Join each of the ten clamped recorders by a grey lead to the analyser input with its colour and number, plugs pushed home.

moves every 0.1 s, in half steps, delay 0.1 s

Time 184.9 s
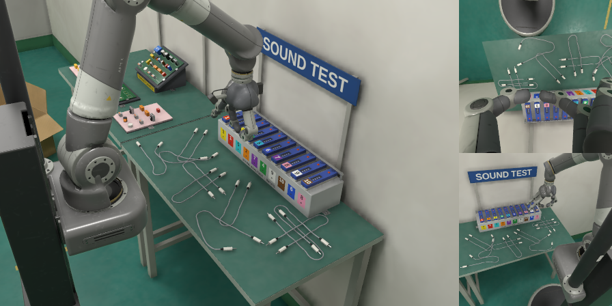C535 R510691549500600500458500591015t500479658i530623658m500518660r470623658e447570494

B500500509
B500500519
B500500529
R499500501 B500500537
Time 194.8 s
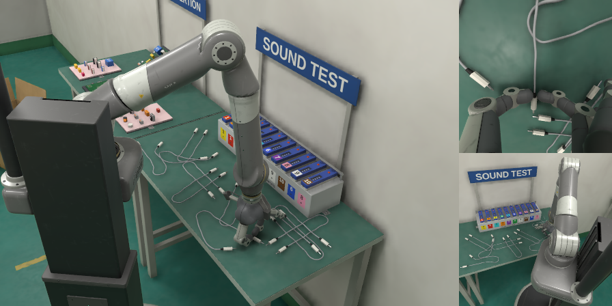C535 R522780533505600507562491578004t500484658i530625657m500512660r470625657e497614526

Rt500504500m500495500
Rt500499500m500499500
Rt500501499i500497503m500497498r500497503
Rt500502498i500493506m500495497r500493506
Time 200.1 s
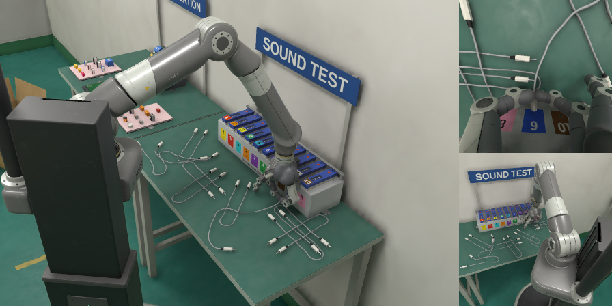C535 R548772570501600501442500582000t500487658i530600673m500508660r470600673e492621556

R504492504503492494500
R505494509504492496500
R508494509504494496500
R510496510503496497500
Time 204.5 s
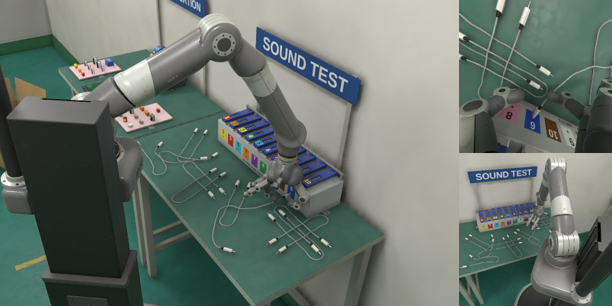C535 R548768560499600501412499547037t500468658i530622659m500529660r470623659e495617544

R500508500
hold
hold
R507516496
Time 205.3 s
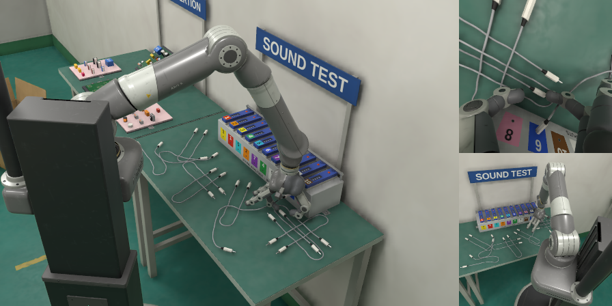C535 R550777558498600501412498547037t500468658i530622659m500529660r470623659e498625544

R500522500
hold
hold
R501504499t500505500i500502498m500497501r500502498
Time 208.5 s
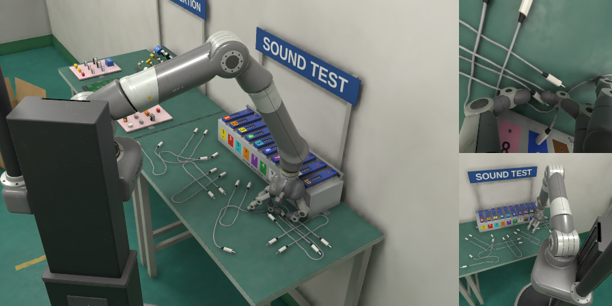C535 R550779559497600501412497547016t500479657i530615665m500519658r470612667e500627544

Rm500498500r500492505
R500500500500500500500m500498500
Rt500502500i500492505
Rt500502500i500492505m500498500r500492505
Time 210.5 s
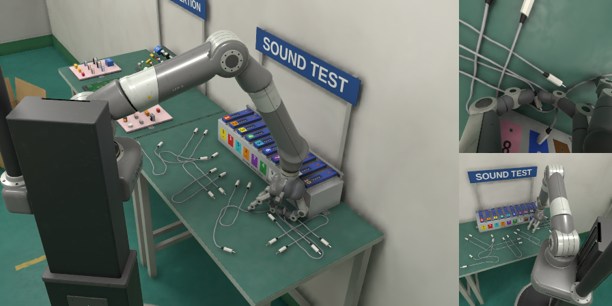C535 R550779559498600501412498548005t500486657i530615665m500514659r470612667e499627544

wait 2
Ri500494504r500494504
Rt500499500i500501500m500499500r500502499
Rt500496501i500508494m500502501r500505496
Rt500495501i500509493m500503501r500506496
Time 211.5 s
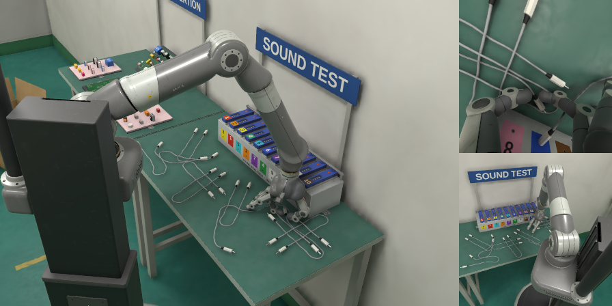C535 R551780558500600500412500547011t500481658i530626655m500516659r470624657e499627545

R499500499i500498501r500500499
Ri500499501m500503501
R497500497t500505500m500496501
Rr500501500
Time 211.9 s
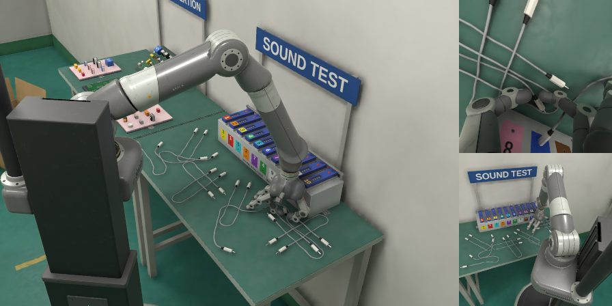C535 R551780558500600500412500547011t500482658i530625656m500516660r470624657e499627545

Rt500505500
Rt500505500m500494500
Rm500494500
Rt500504499m500494499
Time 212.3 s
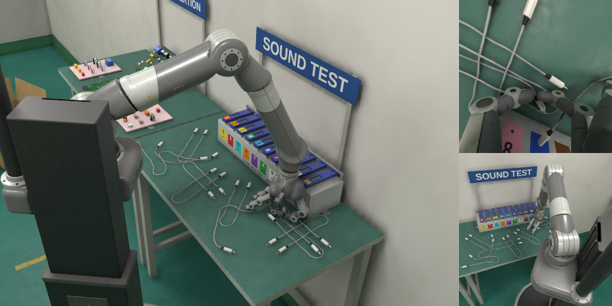C535 R550780558500600500412500547001t500487659i530625657m500511661r470625657e499627545

R500498500t500505499m500500499
R500494500t500505499
R499488501t500505499
R499480501t500505499
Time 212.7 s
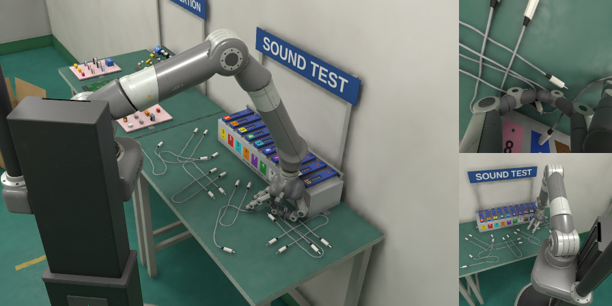C535 R550778558500600500412500547000t500490659i530625657m500512660r470625657e498626545

R500474500t500505499
R500468500t500501498i500499501m500497498r500499501
R500468500t500501498i500495505m500495498r500496503
R499474501i500493506r500494505
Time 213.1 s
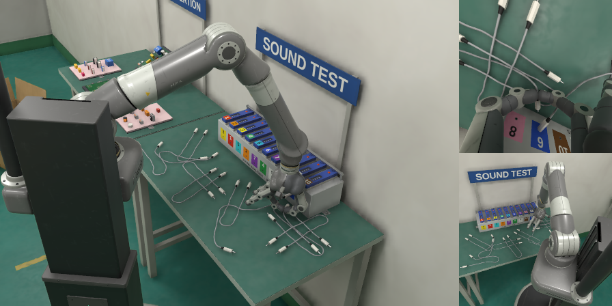C535 R550772558500600500412500547000t500491658i530624658m500512660r470624658e496621544

R500484500i500494505r500494505
R500494500r500493506
Rr500493505
Ri500502498r500496503
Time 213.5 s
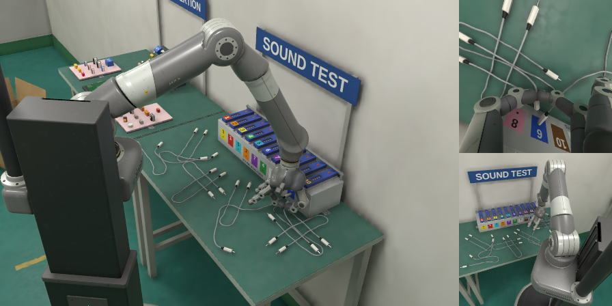C535 R550770558500600500412500547000t500491658i530614666m500511660r470616664e496619544

Ri500502498r500499500
R500486500r500498501
R499462501500502500500r500497502
R480454516500514497500
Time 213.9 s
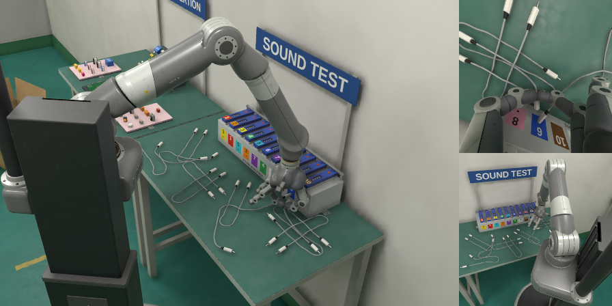C535 R550766558500600500412501548000t500491658i530611668m500511660r470613666e494616544

R449470542497536494500
R428490561495550491500r500499501
R423504569492556491500
R443520562493548493500i500505497m500496498r500498501
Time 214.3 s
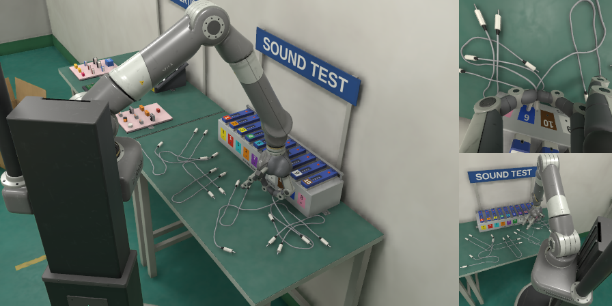C535 R537763570506600496434507574000t500491658i530611668m500511660r470611668e483610560

R481540545496528496500t500503498i500504497m500495497e476538574
R512542530497512500500i500502498r500497502e500548544
R523526522499504501500i500498501r500494503
R519508515i500495503r500494504
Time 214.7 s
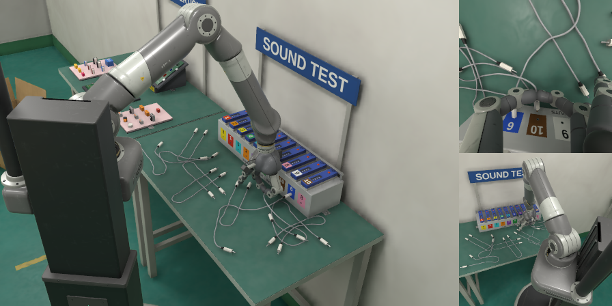C535 R537770577506600492445510583000t500491658i530613666m500511660r470608670e480618571

Ri500494504r500496502
Ri500494504r500498501
Ri500494503
R500500500
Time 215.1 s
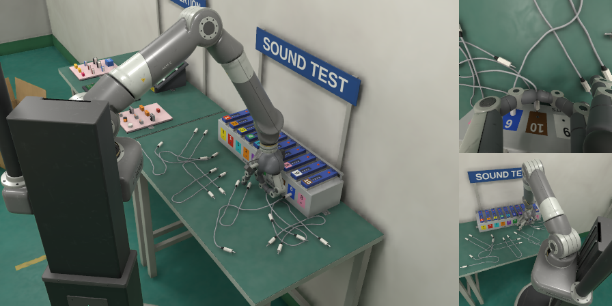C535 R538770578506600492445510583000t500491658i530607670m500511660r470603672e481619571

Ri500497502r500499500
Ri500497502r500499501
R501498501r500499501
R505494506r500499501
R505492509501500501500i500498501r500498501
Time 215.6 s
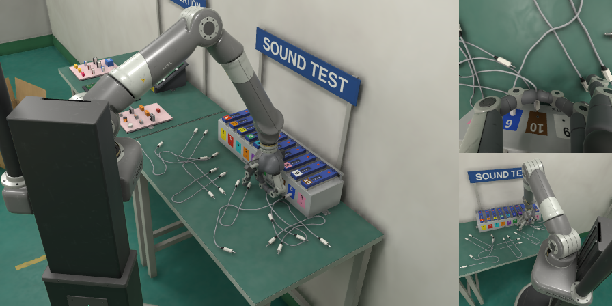C535 R538770578506600492445510583000t500491658i530602673m500511660r470602673e481619571

R505496506
R507502504i500498501
R505504506
R510502507
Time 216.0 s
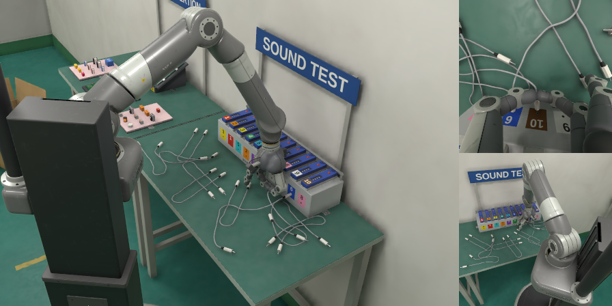C535 R539770579505600493445509583000t500491658i530601674m500511660r470600674e482619571

R514502509501498499500
R512500508500496500500m500494497
hold
hold
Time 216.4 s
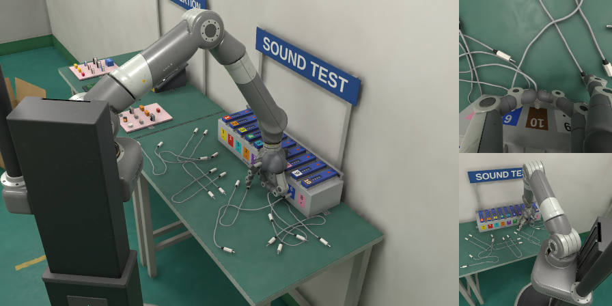C535 R541770580505600493443509582000t500490658i530600674m500512661r470600674e482620570

hold
hold
hold
hold
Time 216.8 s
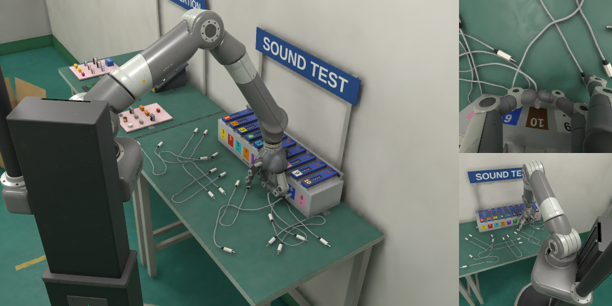C535 R541770580505600493443509582000t500490658i530600674m500512661r470600674e482620570

R499498501501500499500
R493496498501502499500
R490494495
R490494493500502500500t500503499i500502499m500495498r500502499
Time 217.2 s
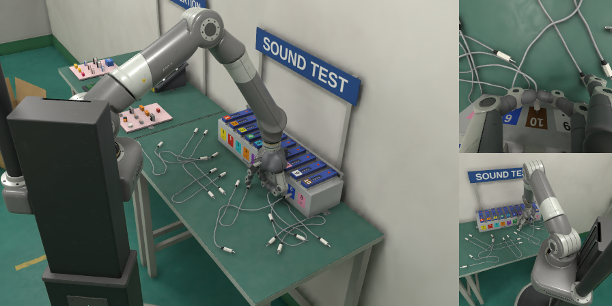C535 R540769580506600493444509582000t500490658i530600674m500512661r470600674e482619570

Rt500502499i500505497m500496498r500505497
Ri500507496r500507496
Ri500507496r500507496
Rt500503498i500505497
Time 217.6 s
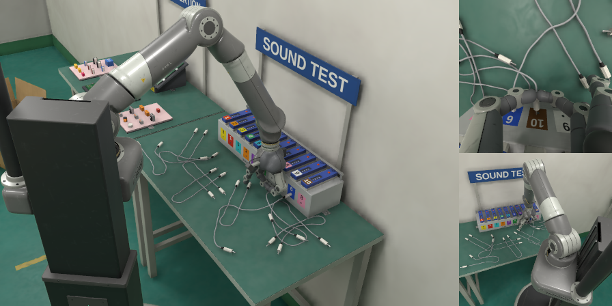C535 R539769579506600493445509583000t500490658i530606671m500512661r470606670e481618570

hold
Ri500502498r500502499
R499502501
R497512503
R497520503
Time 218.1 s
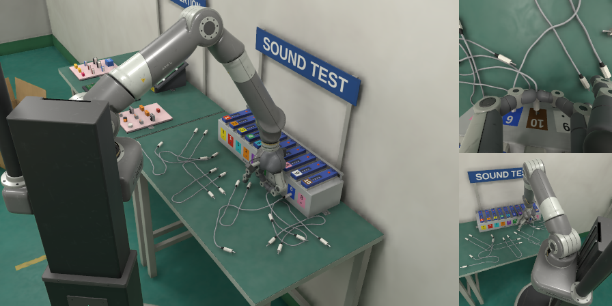C535 R539769579506600493445509583000t500490658i530609668m500512661r470610668e482619570

R499516501
hold
hold
hold
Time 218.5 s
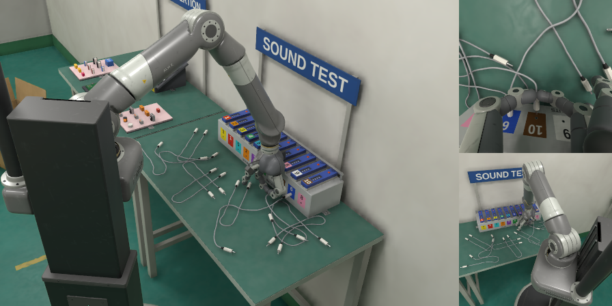C535 R539772579506600493445509583000t500490658i530610668m500512661r470610668e482620570

hold
hold
R503496503
R506492503
R507496504
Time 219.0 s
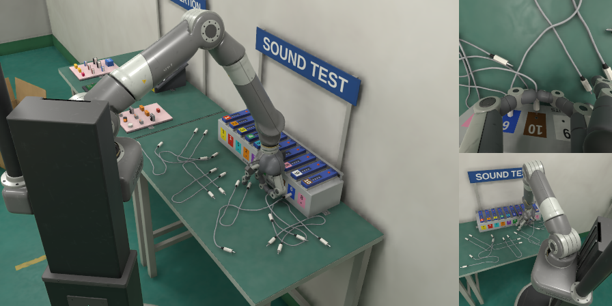C535 R539771580506600493445509583000t500490658i530610668m500512661r470610668e482620570

R506502503
R504504504
R507502504
R507500504
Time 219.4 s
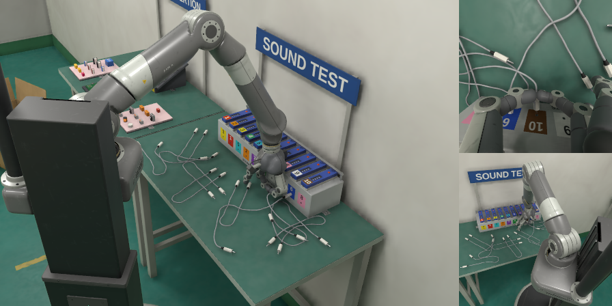C535 R540772581506600493445509583000t500490658i530610668m500512661r470610668e483621571

R507500502500498500500
R504500502500496500500
hold
hold
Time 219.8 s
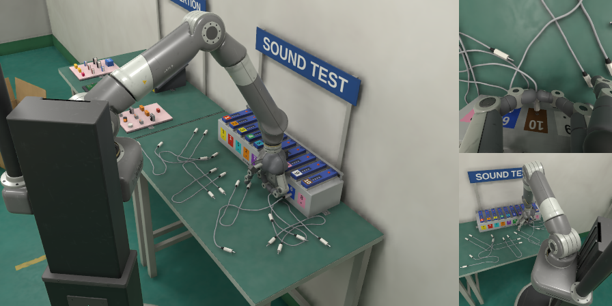C535 R541772581506600493443509582000t500490658i530610668m500512661r470610668e483622571

R503494503500498497500i500498502r500498501
R503490506502496496500t500504497i500496503m500495497r500497502
R503492509504494496500i500495503r500496503
R503494509504492496500i500494504r500495503
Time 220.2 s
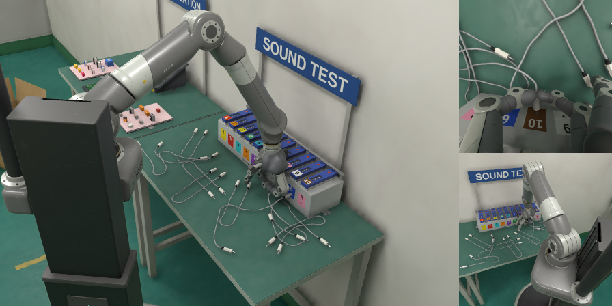C535 R541771581507600494442509581000t500490658i530607670m500512661r470608670e482620570

R505494509503492494500i500495503r500496502
R507496510502494496500i500496502m500495498r500498501
R508498512501494499500i500497502r500498501
R511498512i500498501r500497501
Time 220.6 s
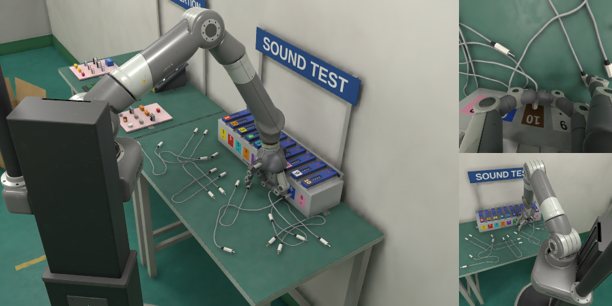C535 R542770582510599496438509578000t500490659i530601673m500512661r470604672e483619569

R514496515
R516494518
R516494518m500494497r500499501
R515498513
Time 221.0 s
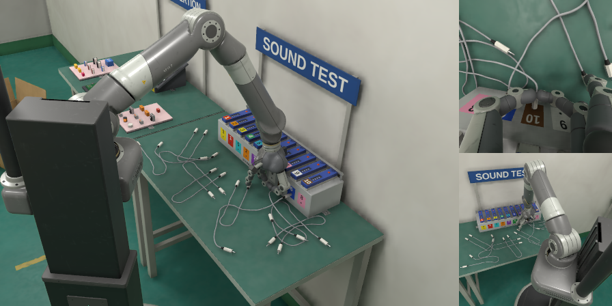C535 R543770583510599496438509578000t500490659i530600674m500512661r470601673e483620569

hold
hold
R504498507
R497496503
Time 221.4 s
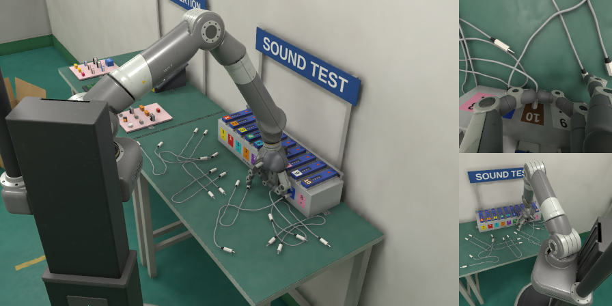C535 R543770583510599496438509578000t500490659i530600674m500512661r470600674e483620569

R496498501501498499500
hold
R497498500t500504497m500495497r500501499
Rt500503498i500504498m500496498r500504498
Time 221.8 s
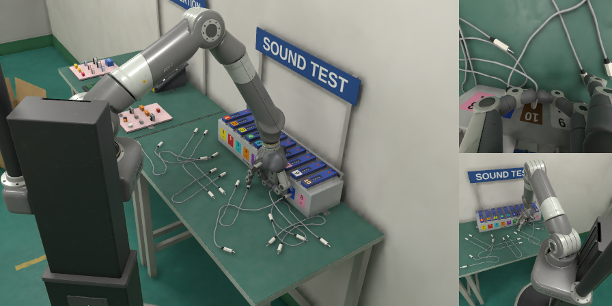C535 R542770583511599497437509577000t500489659i530600674m500511660r470600674e483619569

Ri500506496r500506496
Ri500507496r500507496
R499500499i500504498m500497498r500504498
R497500500t500501499i500499501m500499499r500499501
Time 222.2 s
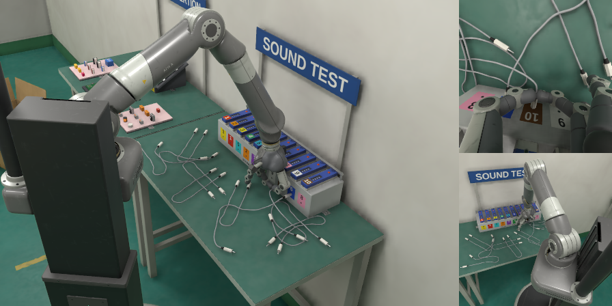C535 R542770583510599497437509577000t500489659i530606670m500511660r470606671e483619569

Rt500499500i500495503m500501500r500495503
Rt500497500m500502500
Rt500496500m500504500
Rt500495500m500505500
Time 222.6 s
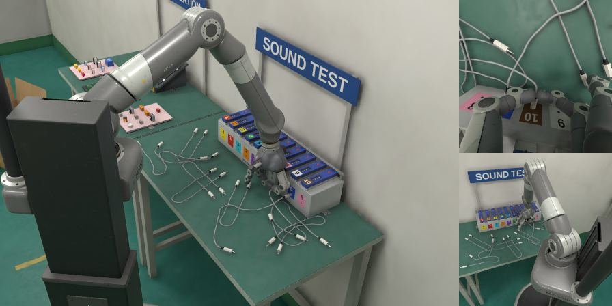C535 R542770583510599497437509577001t500488659i530603673m500512660r470603673e482619569

Rt500492499i500510494m500506500r500511493
Ri500516490r500516490
Ri500516489r500516489
Ri500513490r500512490
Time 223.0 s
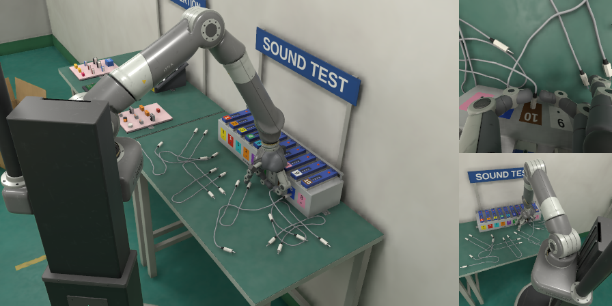C535 R542770583510599497437509577014t500481658i530614666m500518660r470614666e482619569

Ri500506495r500506495
R499500501i500509492r500505496
R497500503i500505496r500505496
R498498504i500504496r500505496
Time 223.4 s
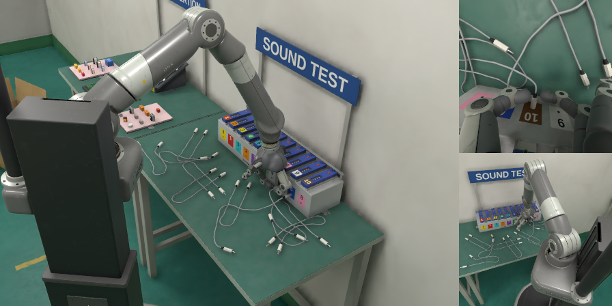C535 R542770583510599497437509577016t500479658i530622659m500518660r470621660e482619569

R499494501i500502498
R492480494
R482464484500502500500
R473450465500508500500
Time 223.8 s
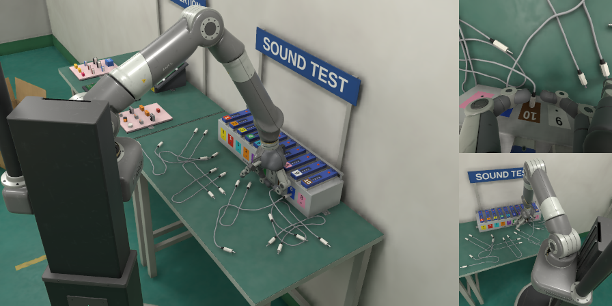C535 R540767583511599497437509577016t500479658i530624657m500518660r470623659e480614568

R474442445501518501500
R491430432501534504500
R513418425503550506500e476448471
R530418426503558506500e480458472
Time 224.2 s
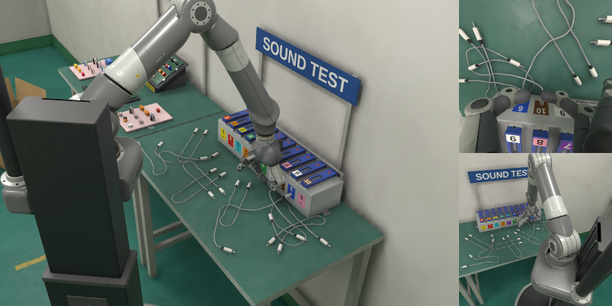C535 R537753570509600497453507588016t500479658i530624657m500518660r470623659e475601560

R541426426503562506500e493474471
R559456420504572504500e516502477
R575486416507580504500e540528482
R582504415507584504500e554544482
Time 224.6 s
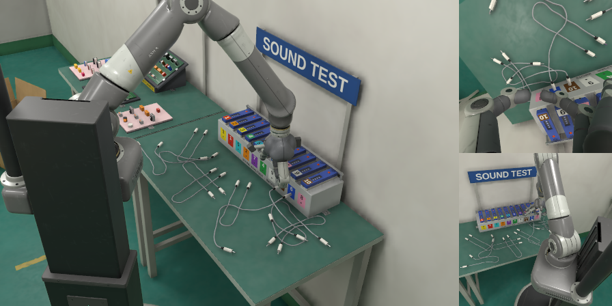C535 R547740553504600497503503600016t500479658i530624657m500518660r470623659e478600555

R585508418507582502500e557552479
R587518430506576500500
R588536448504566499500
R569568469504546499500
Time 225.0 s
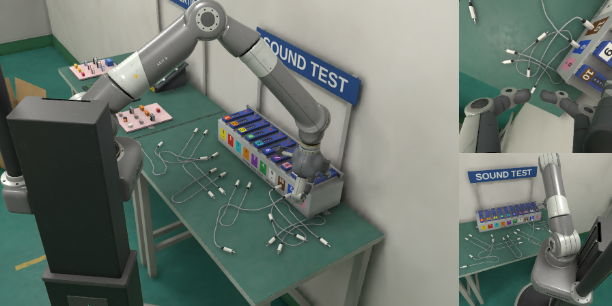C535 R566743536501600501560499580016t500479658i530624657m500518660r470623659e491615551

R545596480503528497500
R524598488502516496500
R514584495502510496500
R507560499
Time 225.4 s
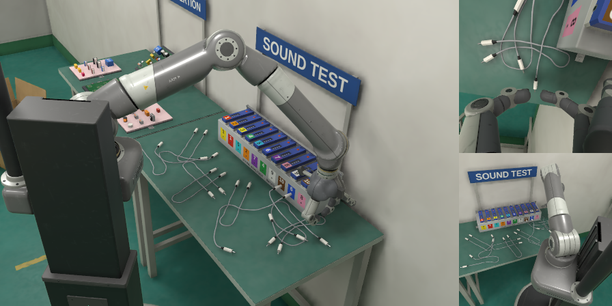C535 R575762532502600502576497565016t500479658i530624657m500519660r470623659e500632548

R503538500500500497500
R500518503
R499504501
hold
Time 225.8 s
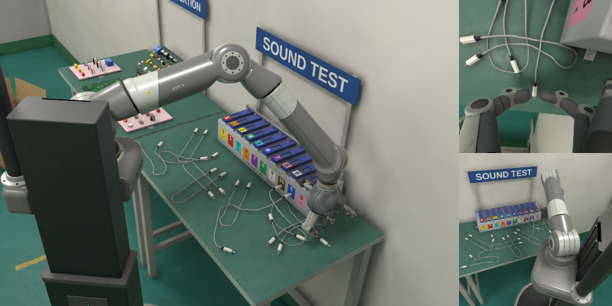C535 R576769532503600502577496564016t500479658i530624657m500518660r470623659e501635548

hold
hold
R500518500
R500534500
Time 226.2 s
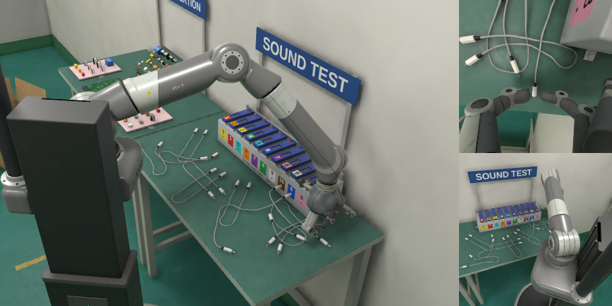C535 R576769532503600502577496564016t500479658i530624657m500519660r470623659e501636547

R500540500
R501534501
R500528500
R501520501
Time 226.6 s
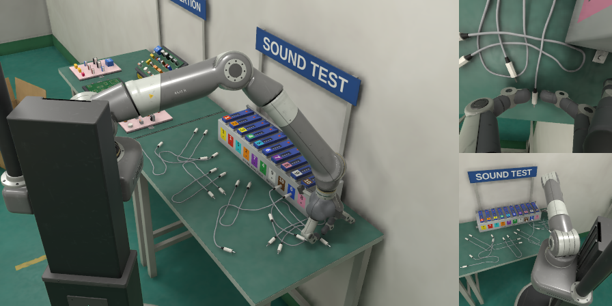C535 R576778532503600502577496564016t500479658i530624657m500518660r470623659e503642547

hold
hold
hold
R499500499t500504500m500496500
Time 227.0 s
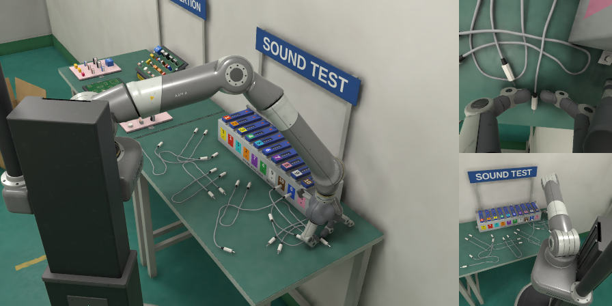C535 R576779532503600502577496564016t500479658i530624657m500518660r470623659e503643547

Rt500505500m500495500
R500500500t500505500m500495500
Rt500504500m500495500
Rt500504500m500495500
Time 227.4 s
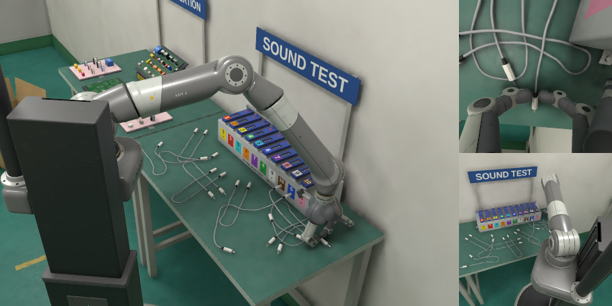C535 R576780532503600502577496564007t500483658i530624657m500514660r470623659e503643547

Rm500495500
Rt500501500m500498500
Rt500500499i500498502m500497498r500501499
Ri500494505r500498502
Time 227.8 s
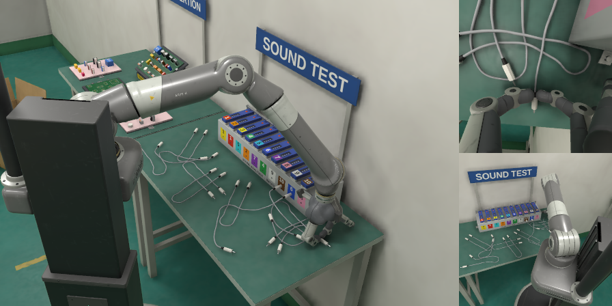C535 R576779532503600502577496564002t500485659i530624657m500511661r470623659e503643547

R500496500t500502498i500493506m500496497r500496503
R500490500m500497499r500496503
R500482500i500494504r500497502e496490507
R499478501i500495504
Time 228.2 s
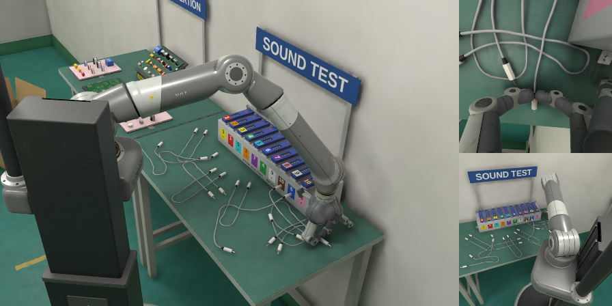C535 R576778532503600502577496564001t500485658i530618663m500509659r470615665e503642547

R499472501i500495503
R499466499i500496503r500504497
R500470497
R500478500
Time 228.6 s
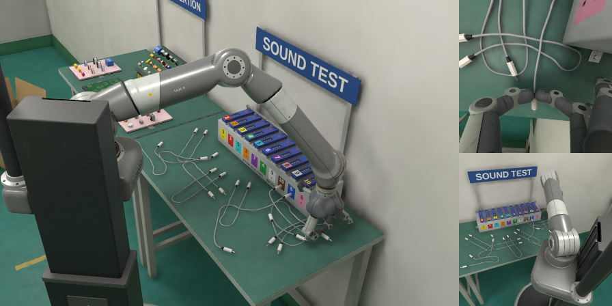C535 R576772532503600502577496564001t500485658i530612667m500509660r470613667e501637548

R500488500
hold
hold
hold
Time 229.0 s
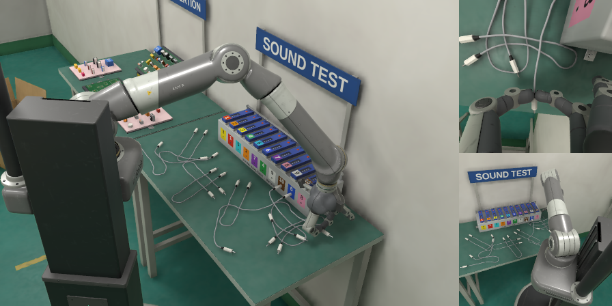C535 R576769532503600502577496564001t500485658i530611668m500509660r470615666e501636548

R497478497500492500500
R493450493501482499500
R491420487501474499500
R488404484501468499500
